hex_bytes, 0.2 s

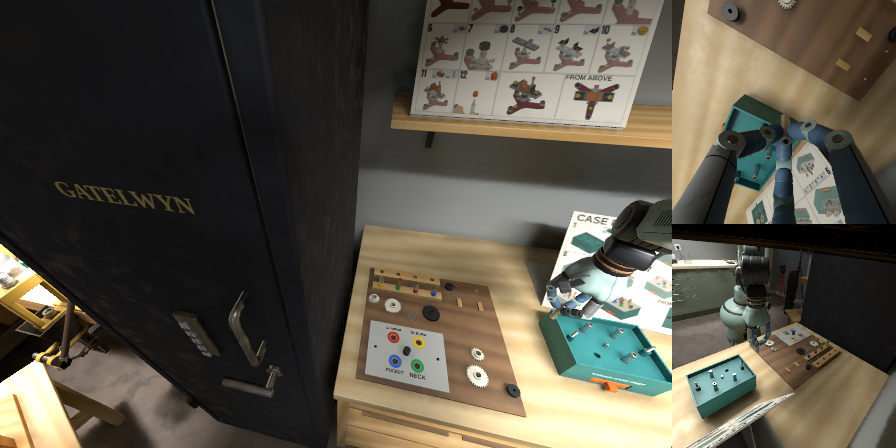R 537 533 322, 0 100 0, 24 0 97, 6, tips 0 -9 146, 11 6 146, -9 5 146. Base. Camera 1567, 0 65 76, 100 0 0

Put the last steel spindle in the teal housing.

5BC74E80B800800800FFF800800800800800800800800800800800800
